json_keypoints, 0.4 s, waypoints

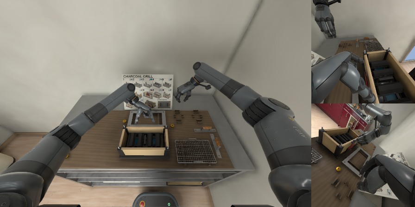R 659 -184 200, -1 0 -100, -9 100 0, 23, tips 17 27 124, 25 67 125, 6 66 125, -13 40 67. L 515 65 150, -53 -2 -85, -17 98 9, 68, tips 17 12 122, 29 -102 125, 6 -44 74, -13 -40 66. Base. Head 0 45. Camera 132 0 694, 71 0 -71, 0 -100 0
{"right": {"points": [659.9, -183.4, 319.8, 660.8, -205.0, 199.9, 657.1, -162.5, 199.8], "thumb": [16.7, 27.3, 123.9], "index": [25.3, 66.5, 124.6], "middle": [5.6, 66.4, 124.7], "ring": [-13.1, 40.3, 66.9]}, "left": {"points": [579.1, 67.7, 251.0, 507.5, 108.6, 153.4, 522.7, 22.2, 145.8], "thumb": [16.6, 11.8, 122.2], "index": [28.6, -101.7, 124.9], "middle": [5.6, -43.6, 74.4], "ring": [-13.1, -40.1, 66.4]}, "base": [0.0, 0.0, 0.000], "head": [0.001, 0.787]}

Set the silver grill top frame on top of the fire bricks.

{"right": {"points": [659.8, -183.3, 319.9, 661.4, -211.3, 200.0, 656.5, -156.1, 199.9], "thumb": [16.7, 11.3, 125.9], "index": [27.3, 84.5, 127.6], "middle": [5.6, 51.4, 110.7], "ring": [-13.1, 40.6, 66.2]}, "left": {"points": [579.1, 67.7, 251.1, 507.2, 109.8, 153.5, 522.8, 20.9, 145.7], "thumb": [16.7, 13.3, 121.9], "index": [28.4, -104.9, 123.8], "middle": [5.6, -43.6, 74.6], "ring": [-13.3, -40.2, 65.7]}, "head": [0.002, 0.789]}
